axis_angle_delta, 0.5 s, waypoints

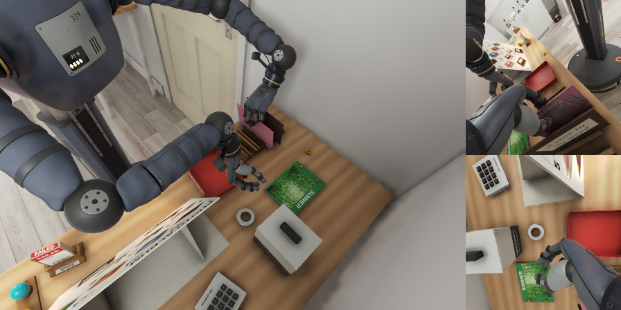R 593 6 114, 86 19 -48, -41 -30 -86, 18, tips 15 31 124, 23 64 126, 6 63 125, -10 41 66, -21 39 59. L 497 234 120, 11 1 -99, 43 90 5, 15, tips 15 -32 124, 24 -62 125, 6 -62 125, -10 -40 66, -21 -40 59. Base. Camera 640 -339 743, -20 53 -82, 92 40 3

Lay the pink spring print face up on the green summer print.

right position: -0.2 0.3 -0.4; rotation: -0.30 -0.84 0.45 6.3; gripper: 1.8; thumb: 0.0 0.0 0.0; index: 0.0 0.0 0.0; middle: 0.0 0.1 0.0; little: 0.0 0.0 0.0
left position: 0.0 0.0 0.0; rotation: 0.45 -0.87 0.21 0.1; gripper: 0.3; thumb: 0.0 -0.7 0.0; index: 0.0 0.7 0.0; middle: 0.0 0.7 0.0; ring: 0.0 0.0 0.0; little: 0.0 0.0 0.0
base: 0.0 0.0 0.0
